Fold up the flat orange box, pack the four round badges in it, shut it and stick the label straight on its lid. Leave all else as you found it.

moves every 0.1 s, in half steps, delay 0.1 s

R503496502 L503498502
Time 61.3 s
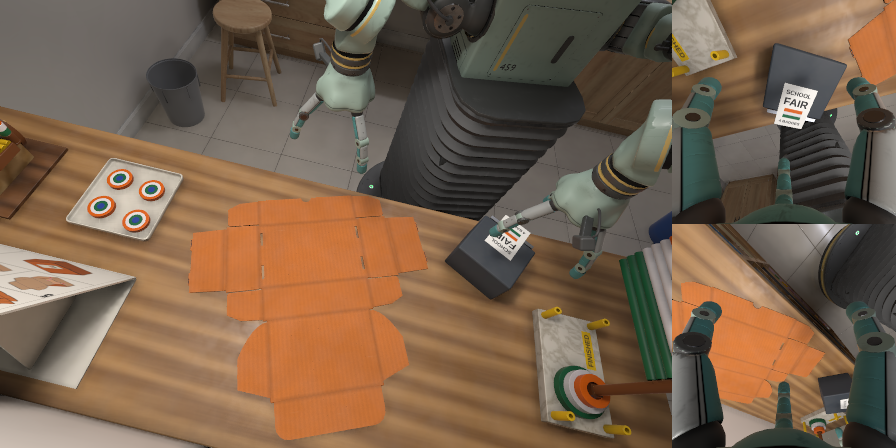C561 R508616358500600500600500501142t500418647i571541647m429541647e487536422 L598619313500600500400500499142t500582647i571459647m429459647e660558346

B500498500
B499493501
R499498502 B498487502
B497480503
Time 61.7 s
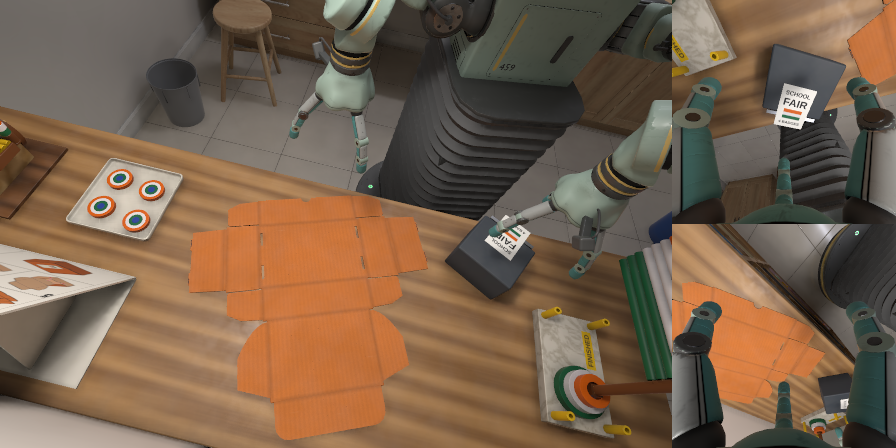C561 R507615358500600500600500501142t500418647i571541647m429541647e486536422 L597619313500600500400500499142t500582647i571459647m429459647e659558346

B496473504
B495466505
L498496503 B494461506
B493456507
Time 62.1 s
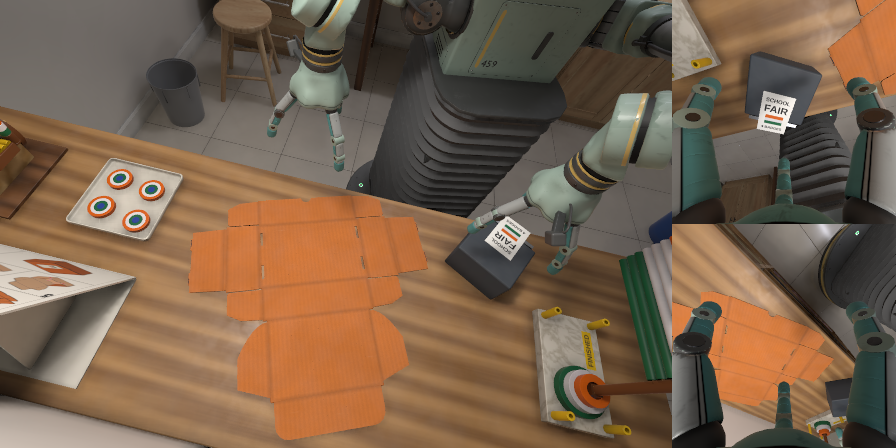C561 R495616358500600500600500502142t500418647i571541647m429541647e475536422 L586619315500600500400500498142t500582647i571459647m429459647e650558348

B493451508
B492446508
B492443509
B491440509
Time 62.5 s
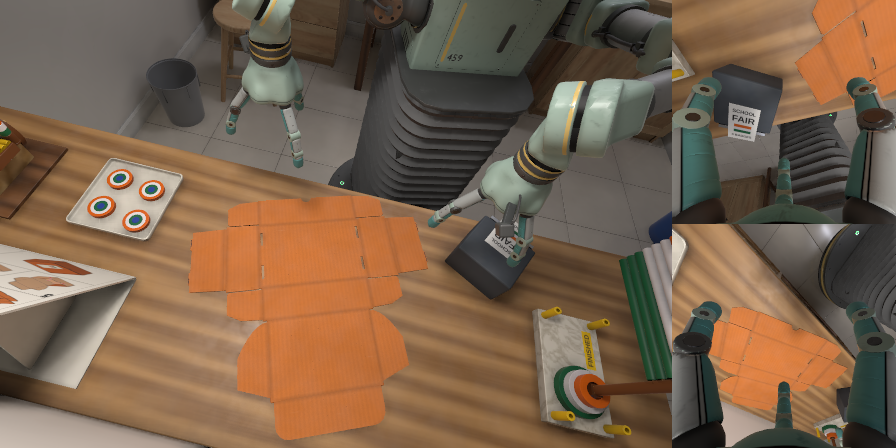C561 R476616358500600500600500505142t500418647i571541647m429541647e455536422 L567619317500600500400500495142t500582647i571459647m429459647e631558352

B491437509
L503498502 B491436510
B491435510
B491435510
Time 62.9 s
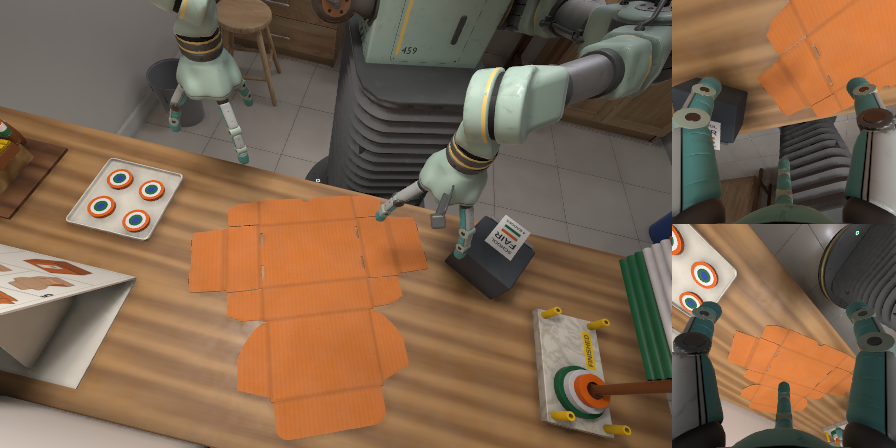C561 R451616358500600500600500508142t500418647i571541647m429541647e429536421 L544619319500600500400500492142t500582647i571459647m429459647e607558356

B490435510
B491437510
B491439509
B491441509
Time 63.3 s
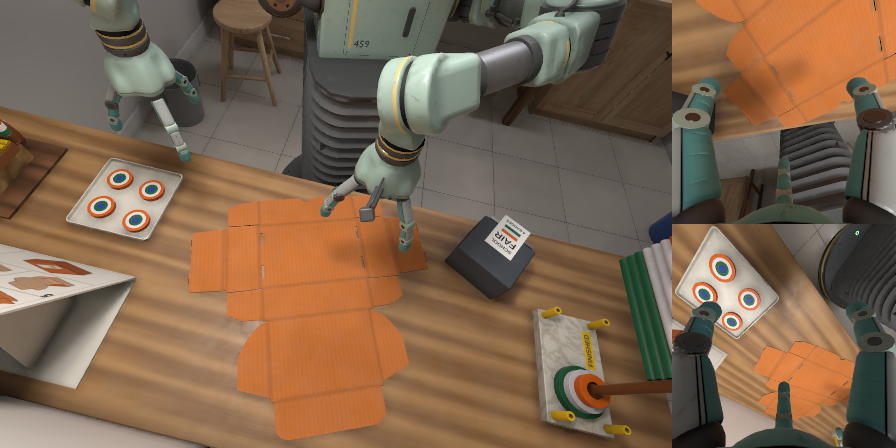C561 R427616357500600500599500510142t500418647i571541647m429541647e403536419 L520619321500600500401500489142t500582647i571459647m429459647e583558359

B492444508
B493449508
B493454507
B493459507
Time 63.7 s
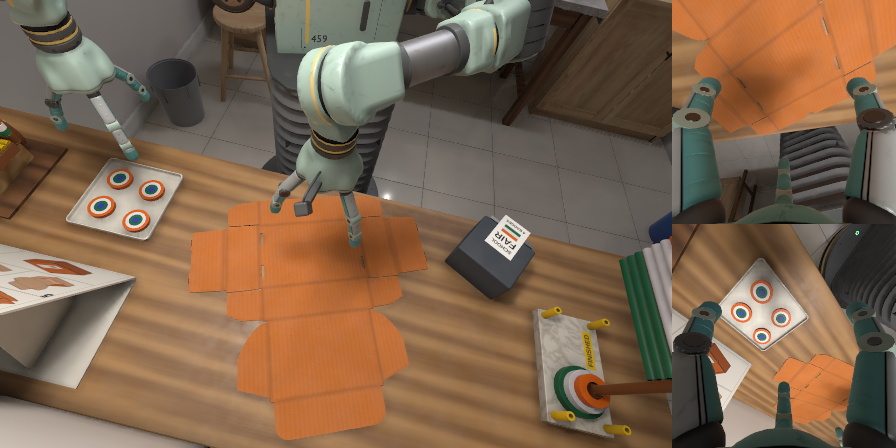C561 R404616355500600500599500513142t500418647i571541647m429541647e375536416 L498619321500600500401500487142t500582647i571459647m429459647e557558362

B495464505
B496470504
B497476504
B497483503
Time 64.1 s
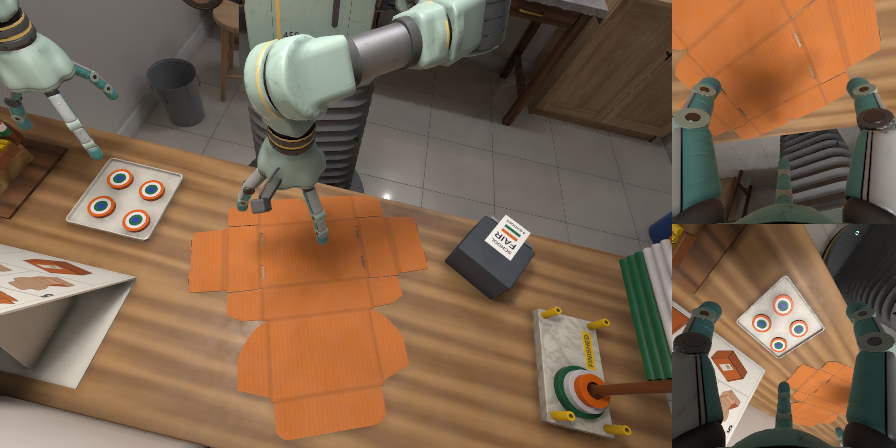C561 R393616354500600500599500514142t500418647i571541647m429541647e365536415 L488619322500600500401500486142t500582647i571459647m429459647e547558363

B498490502
hold
hold
hold
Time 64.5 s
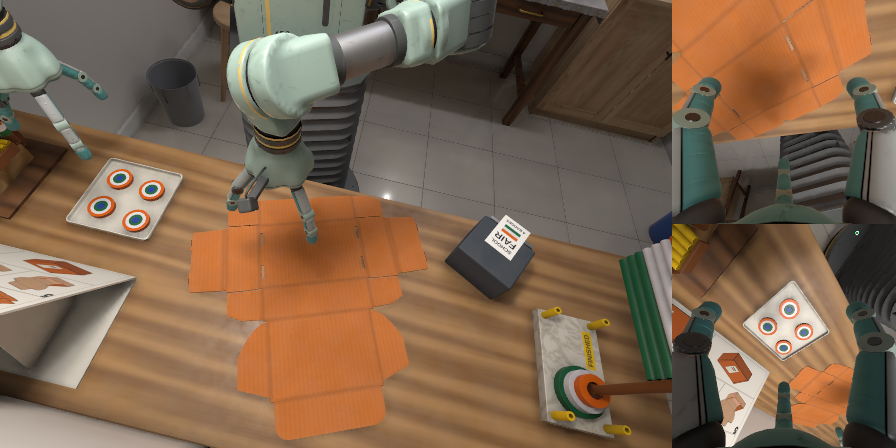C561 R390616354500600500599500515142t500418647i571541647m429541647e360536414 L485619322500600500401500485142t500582647i571459647m429459647e543558363

hold
hold
hold
hold
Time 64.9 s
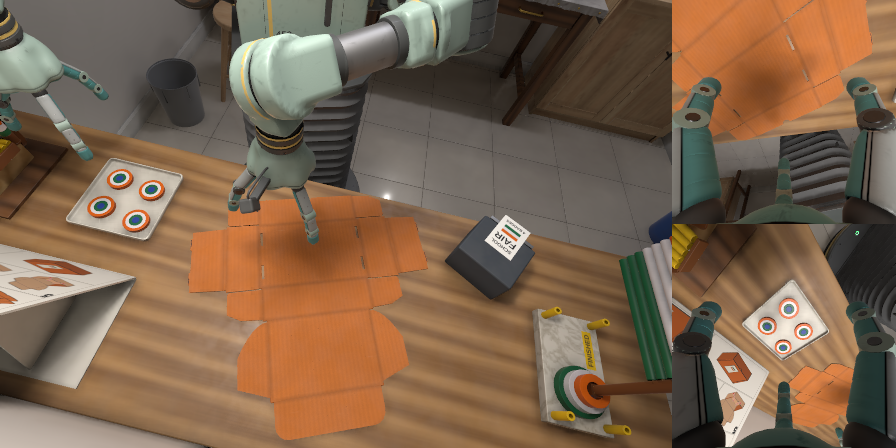C561 R390616353500600500599500515142t500418647i571541647m429541647e360536414 L485619322500600500401500485142t500582647i571459647m429459647e542558363

hold
hold
hold
R500498503 L500498503
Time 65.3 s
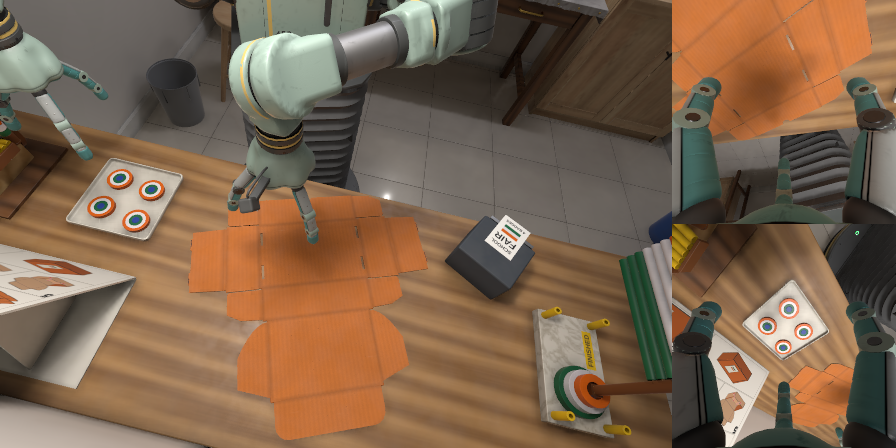C561 R390616353500600500599500515142t500418647i571541647m429541647e360536414 L485619322500600500401500485142t500582647i571459647m429459647e542558363

hold
hold
hold
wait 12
R520502497501500498500t500502500i499499500m501499500 L515502510500476500500t500498500i498501500m502501500
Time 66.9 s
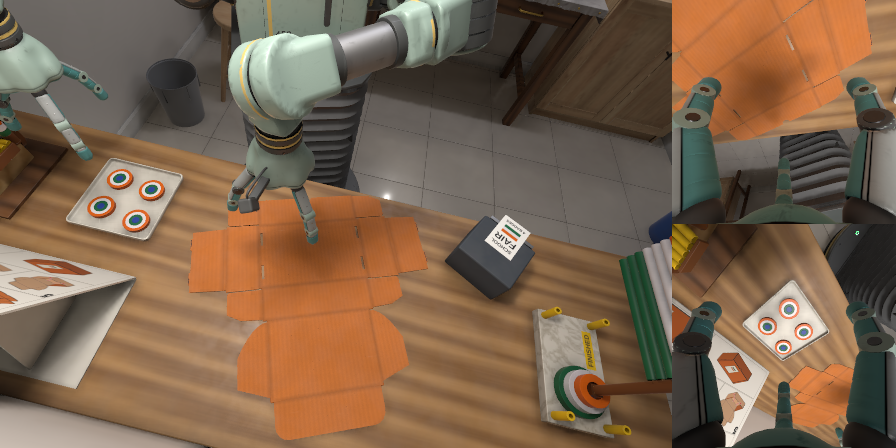C561 R390616353500600500599500515142t500418647i571541647m429541647e360536414 L485619322500600500401500485142t500582647i571459647m429459647e542558363

R539508493500500497500t500510500i492495500m508495500 L530508516500454500500t500490500i491505500m509505500
R553512488501500496500t500512500i490494500m510494500 L541512522500438500500t500488500i490506500m510506500
R555512488501500496500t500510500i491495500m509495500 L544512521500434500500t500489500i490506500m510506500
R555514488501500496500t500507499i491495499m509495499 L541510522500434500500t500493500i491505500m509505500
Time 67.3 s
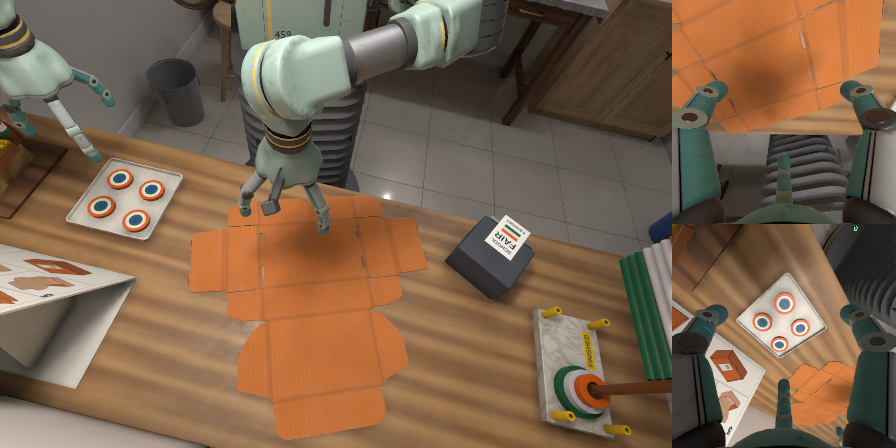C561 R395617352502600501599498515130t500427647i563536647m437536647e361536410 L489621324500600500407500463130t500573647i563464647m437464647e547559363

R554516489499500494500t500506500i491495500m509495500 L539510521500434500500t500494500i490506500m510506500
R551516490499500494500t500505500i491495500m509495500 L538512522500434500500t500495500i490506500m510506500
R551514490499500494500t500506500i490494500m510494500 L540512523500434500500t500494500i490505500m510505500
R553514488501500496500t500507500i490494500m510494500 L541514522502434501500t500493500i490506500m510506500
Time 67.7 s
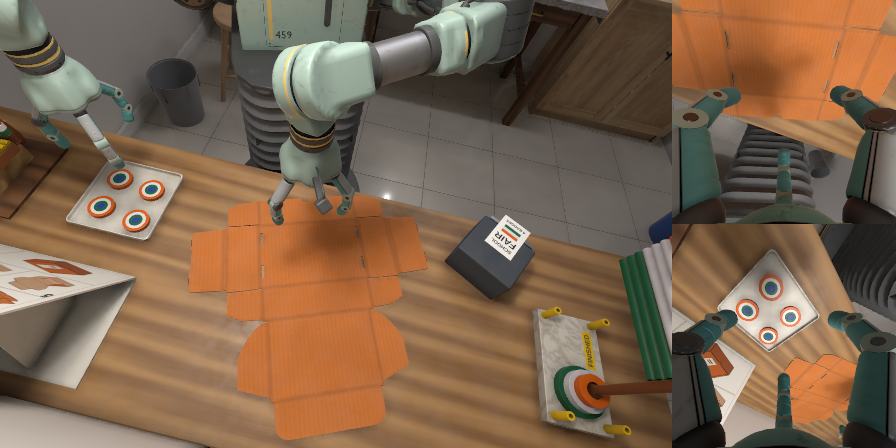C561 R405621349505600501599495515108t500436647i553530647m447530647e364536403 L496623327500600500430500428106t500564647i552470647m448470647e556560364

R553514488501500496500t500508500i490494500m510494500 L539514521502434501500t500492500i490506500m510506500
R553516488501500496500t500508500i490494497m510494497 L539516521502434501500t500492500i490506497m510506497
R553518488499500494500t500508500i490494494m510494494 L538514519502436501500t500491500i490506492m510506492
R551518490499500494500t500508500i490494490m510494490 L539516521503436502500t500491500i490506489m510506489
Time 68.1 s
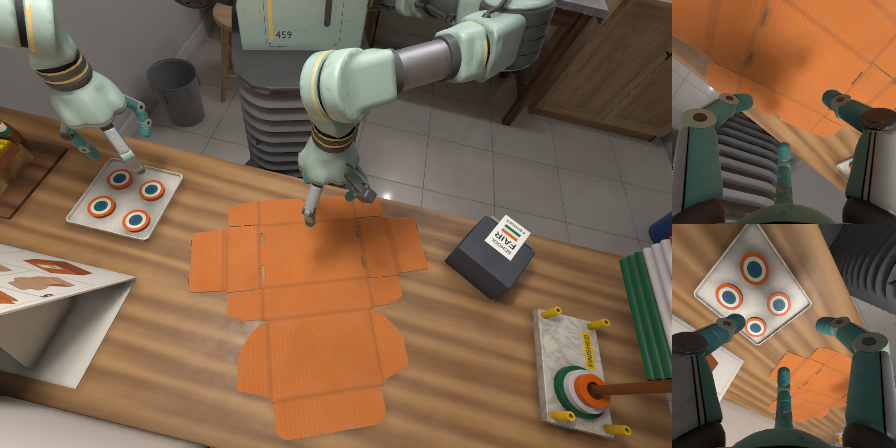C561 R414624347507600502599493515083t500445647i541523646m459523646e368536395 L503626331499600501466501406082t500555647i540477646m460477646e565563365

R551518490499500494500t500508500i490495489m510495489 L537516521503434502500t500491499i491505489m509505489
R550520489501500496500t500512493i496498494m504498494 L537518521505434503500t500488492i496502494m504502494
R551520487501500496500t500512490i497498496m503498496 L538518519505434503500t500488489i498501497m502501497
R551520487501500496500t500512488i499499498m501499498 L538520519505434503500t500489489i501500500m499500500
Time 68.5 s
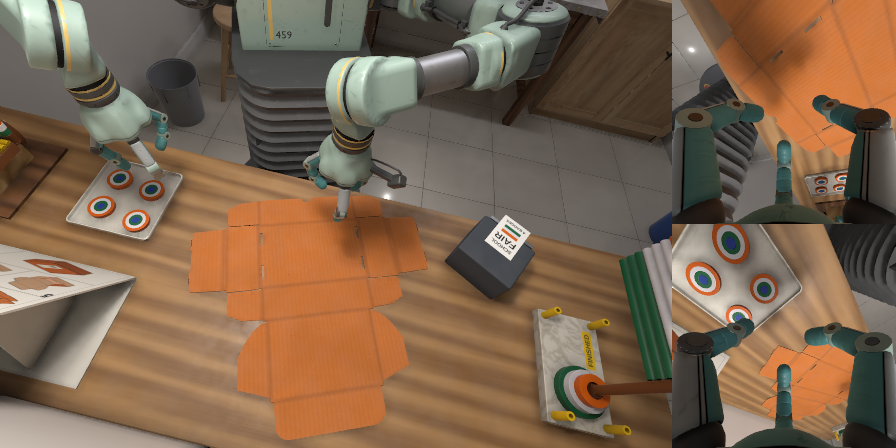C561 R423628344510599502598490515056t500456645i528516635m472516635e373536387 L510630334497600502507502400055t500542645i528484634m472484634e573567367

R550520489499500494500t500509495i496498497m504498497 L538518519505434503500t500490497i492504496m508504496
R549522490499500494500t500509500i488493493m512493493e526518457 L535520520505436503500t500502502i499500499m501500499
R549524490499500494500t500498502i500501500m500501500e520528455 L536520518505436503500t500501499e543542516
R550524489501500496500t500499497i503502502m497502502e519534452 L535522520504436505500t500498497i498502499m502502499e543544518
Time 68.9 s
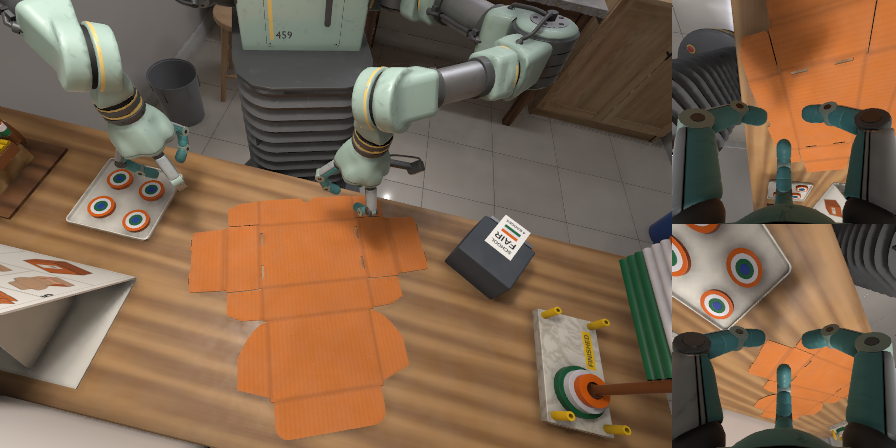C561 R433632341513599502598487515040t500470636i524514631m476514631e379538380 L516634337494600503547506412042t500531637i524486632m476486632e581573370

R550524489501500496500t500498496e522532455 L536522518505434506500t500498496i502499501m498499501
R549524490501500496500 L534524517505434506500
R549524490501502496500 L534524517505434506500
R547526489501500496500i501500500 L533524519505436506500
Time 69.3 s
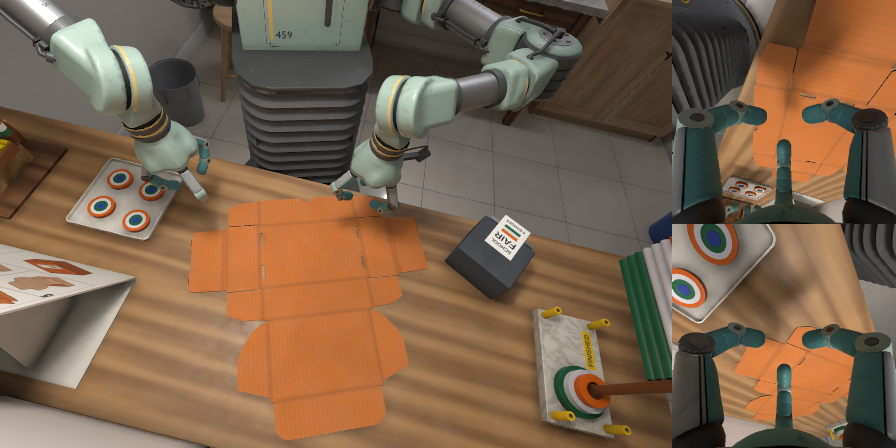C561 R442637339515599503598484515045t500469633i526515633m474515633e383543372 L523638340489599503578510438044t500531633i526485632m474485632e590580374

R547526489501500496500m499500500 L533524519507436507500t500500499
R546528491499500494500 L533526519506436509500
R547528489 L533526519506436509500
R544528490501500496500 L533526519504434508500
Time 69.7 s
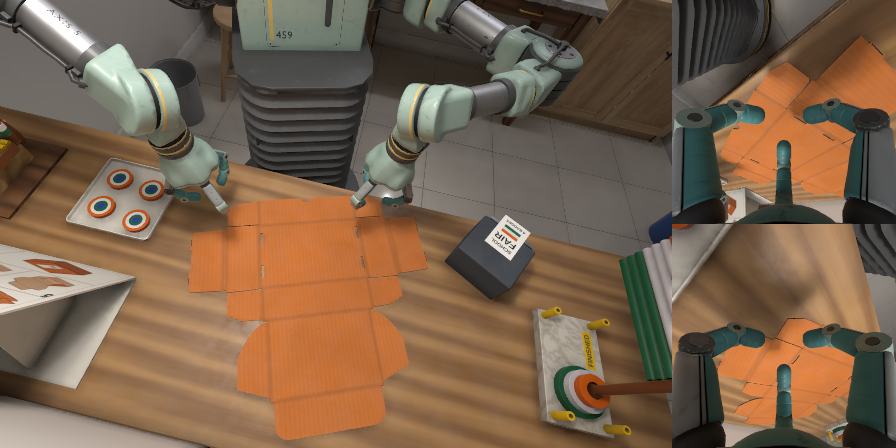C561 R450643336518598503597482514046t500469633i527515633m473515633e389545365 L528643343484599501596516475046t500531633i527484633m473484633e598588379

R543526491501500496500 L532522518505438506500
R529516494 L521514512504458505500
hold
hold
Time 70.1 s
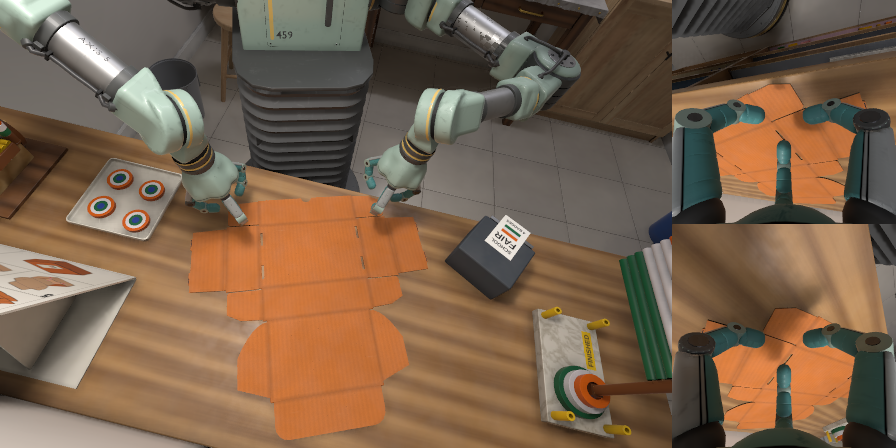C561 R458648334520598504597479514046t500469633i527515633m473515633e395549360 L534648345480598497597521512046t500531632i527484633m473484633e605594386

R499498502
hold
hold
hold
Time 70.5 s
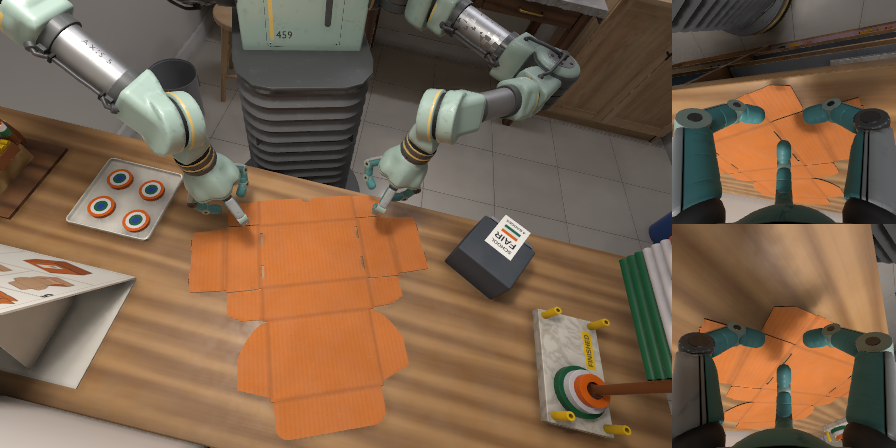C561 R458648334521598503597479514046t500469633i527515633m473515633e396549360 L534648345479598497597521514046t500531632i527484633m473484633e605595386

hold
R498496503 L499496504
hold
hold
hold
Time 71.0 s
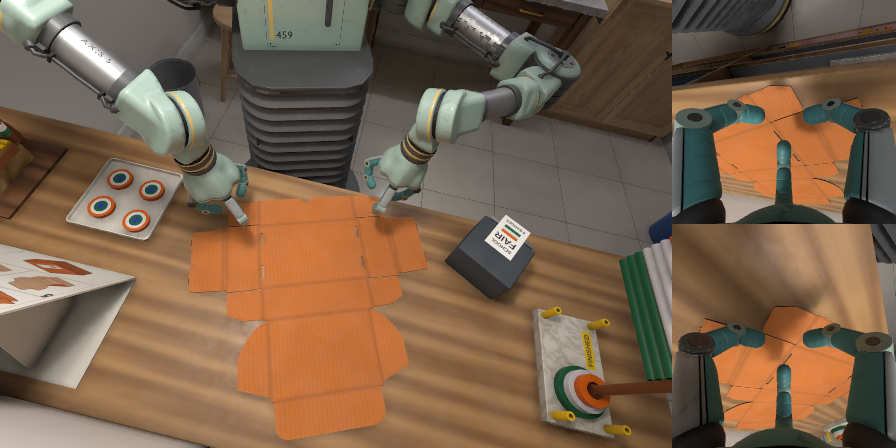C561 R458648334521598503597479514046t500469633i527515633m473515633e396549360 L534648346479598497597521514046t500531632i527484633m473484633e605594386

hold
R499496502
R494494501499502502500
R488490499
R481486496496504502500
R471482492495506504500
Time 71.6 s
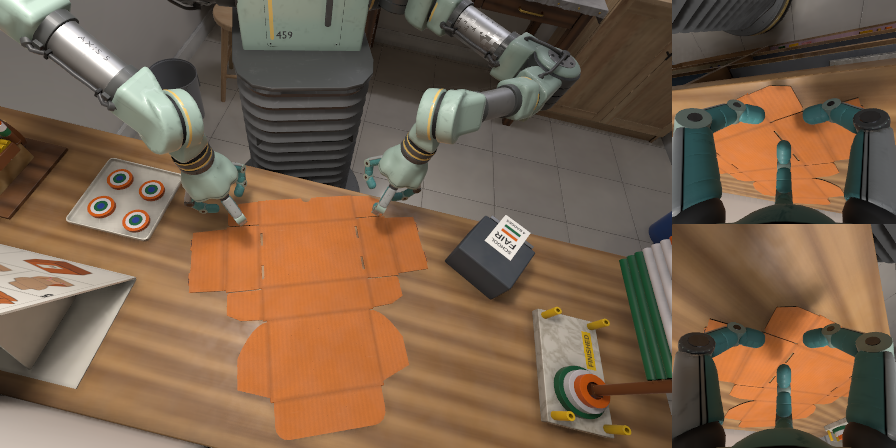C561 R457647334520598503597480513046t500469633i527515633m473515633e395548360 L534648346479598497597521514046t500531632i527484633m473484633e605594386

R464478492495508504500
R457472492495508507500
R450470491495510507500
R444464490495512507500
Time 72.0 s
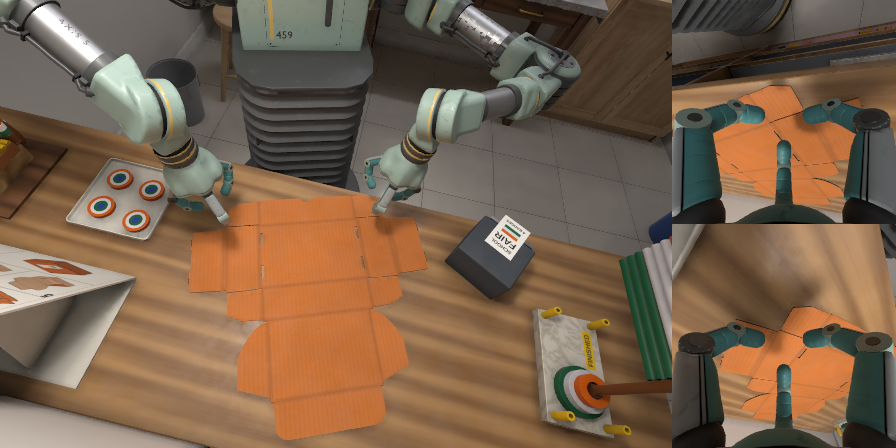C561 R450643332517599499598483509046t500469633i527515633m473515633e392545364 L534648346479598497597521514046t500531632i527484633m473484633e605594386

R437462492494514505500
R431458493493516507500
R428456498493516507500
R424454500493518507500
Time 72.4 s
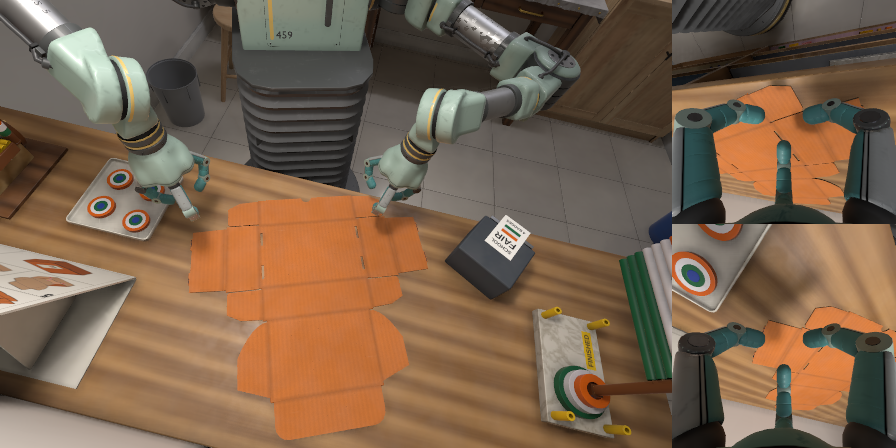C561 R438636330513599493599487501046t500469633i527515633m473515633e385541371 L534648346479598497597521514046t500531632i527484633m473484633e605595386

R422452503494520505500
R418452508494522505500
R418454513495522504500
R418456518494522501500
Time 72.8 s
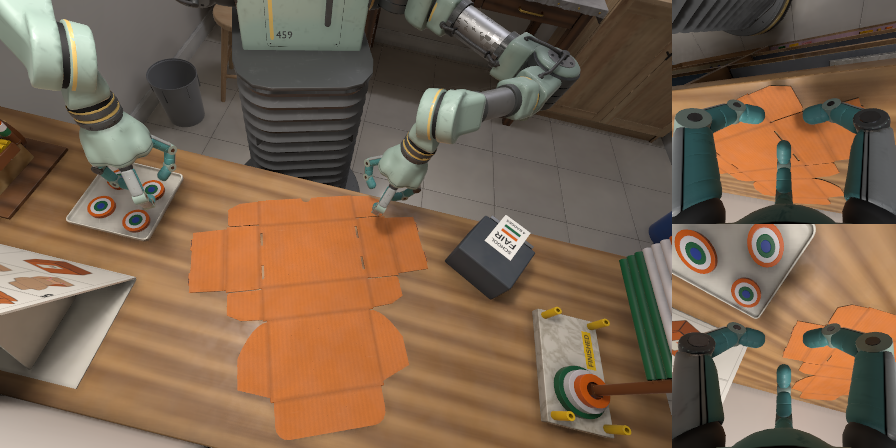C561 R423628330509599488599490489046t500469633i527515633m473515633e377537382 L534648346479598497597521514046t500531632i527484633m473484633e605595386

R421458525496522499500
R422462531497522498500
R427468534497522498500
R433474539499522494500
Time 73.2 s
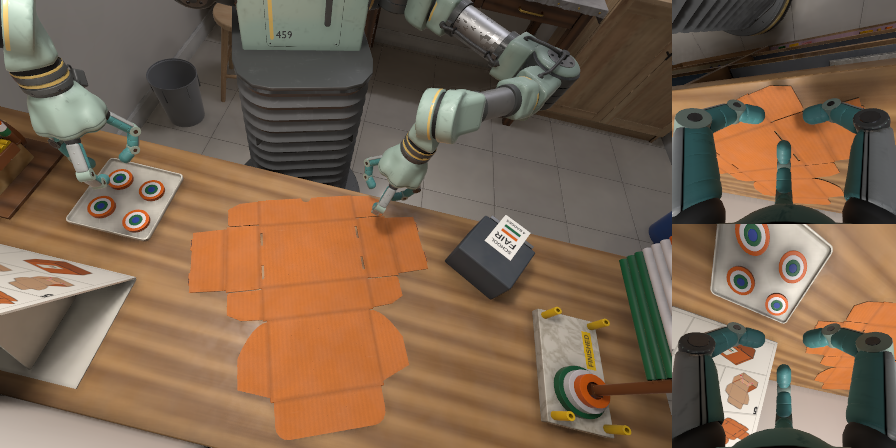C561 R407620335508598483596487474046t500469633i527515633m473515633e364537400 L534648346479598497597521514046t500531632i527484633m473484633e605595386

R441478542500522493500
R447484543500520490500e452536564
R456490545501518488500e452546561
R466498545502514487500e453554555
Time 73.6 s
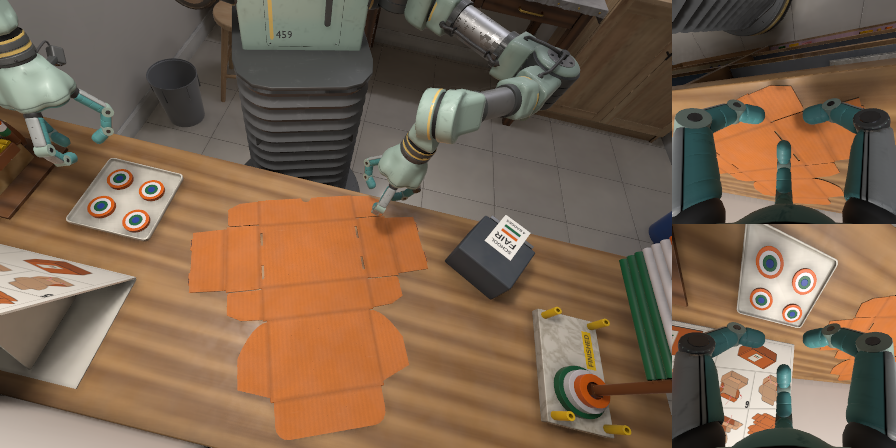C561 R398618342511598482591482463046t500469633i527515633m473515633e358541410 L534648346479598497597521514046t500531632i527484633m473484633e605595386

R474504543503512485500e459558547
R486508541504510483500e462566539
R497510539504508483500e467568533
R506512536504504483500e471570524
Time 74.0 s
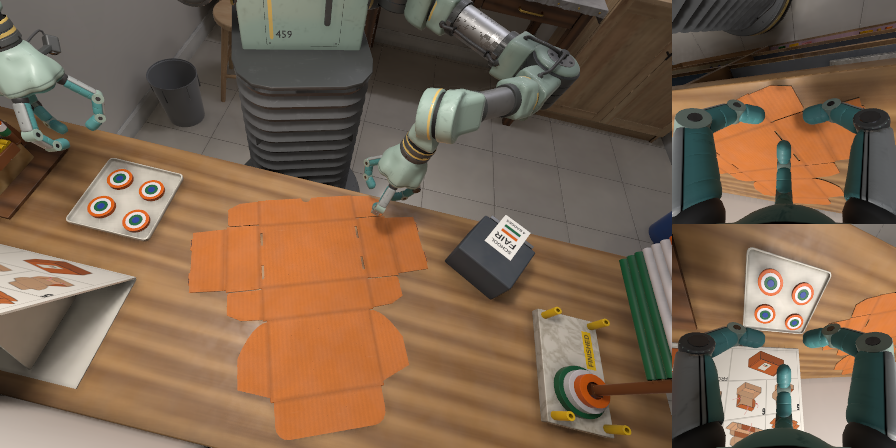C561 R393619349520596482586474455046t500469633i527515633m473515633e349552421 L534648346479598497597521514046t500531632i527484633m473484633e605595386

R516514533504500483500e474574513
R525514527506496482500e477578501
R533514523506494482500e483578490
R541512519506490485500e485580480
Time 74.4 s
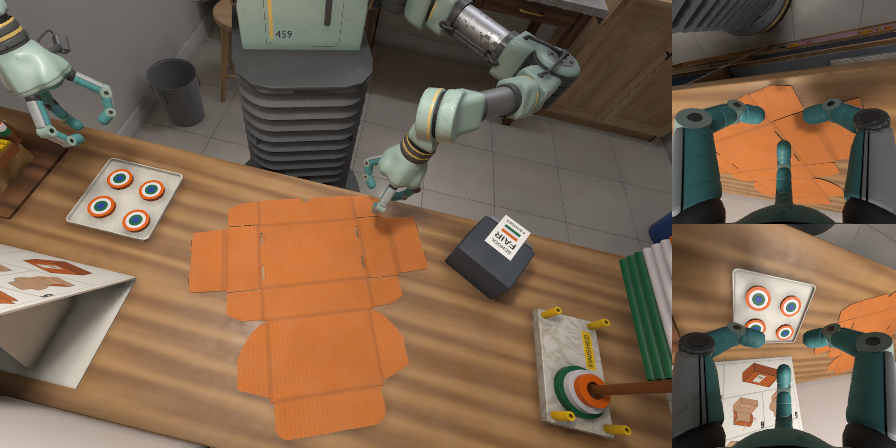C561 R398622355533593485582464455046t500469633i527515633m473515633e343569425 L534648346479598497597521514046t500531632i527484633m473484633e605595386

R546508518505488486500e491574471
R551504514504484488500e495570462
R552500513503482490500e500562456
R556496510503480492500e505556447
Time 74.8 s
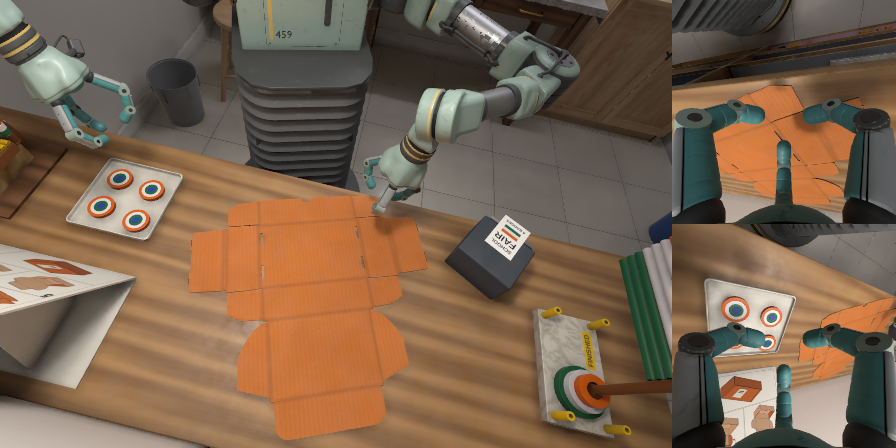C561 R405623357541591490582459460046t500469633i527515633m473515633e342578421 L534648346479598497597521514046t500531632i527484633m473484633e605595386

R556492510502480494500e510548441
R556490510501478498500e512538438 Le500502497
R554486511500478500500e516528436 Le500502497
R552484510500476503500e520518433 Le500500497
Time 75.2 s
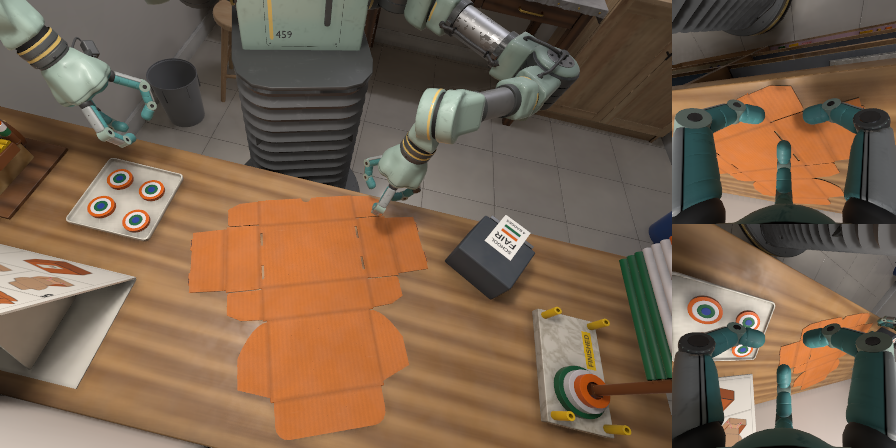C561 R417622359544590498586457473046t500469633i527515633m473515633e344588409 L534648346479598497597521514046t500531632i527484633m473484633e605595386

R547482509499476504500e521510432
R545478510497476508500e525500434 Le500500497
R540476509496478509500e527492438
R536476511496480512500e527484441 Le498502499
